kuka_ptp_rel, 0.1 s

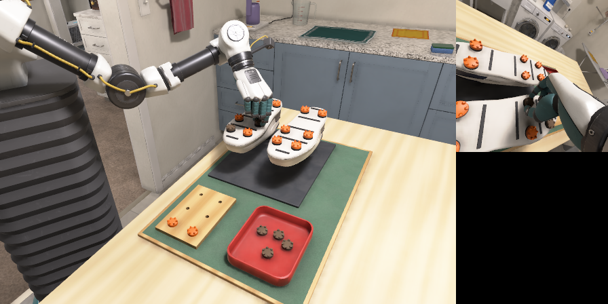R joints 42 3 64 -35 -100 77, 561 -362 1015, 0 1 -100, 5 -100 -1, 9, tips 15 30 124, 15 64 125, 7 44 71, -10 40 64, -21 39 57. Torso joints 453. Base. Camera 151 -1042 1445, 35 75 -56, 90 -44 -4

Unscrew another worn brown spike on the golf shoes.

PTP_REL {A1 -2.78, A2 1.61, A3 5.46, A4 5.72, A5 3.16, A6 -10.03}
GRIP(0.0)
SET_middle({middle_x 0.0, middle_y 0.1, middle_z -1.2})
SET_ring({ring_x 0.0, ring_y -0.1, ring_z -1.3})
SET_little({little_x 0.5, little_y -0.7, little_z -2.2})
